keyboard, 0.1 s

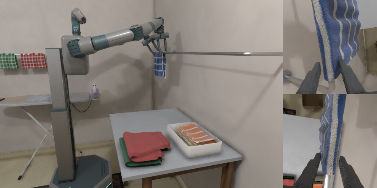R 194 14 1575, 17 98 4, 96 -18 23, 45. L 145 15 1766, 54 83 15, -80 56 -20, 45. Base. Camera 1392, 0 24 97, 100 0 0

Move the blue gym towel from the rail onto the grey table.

-
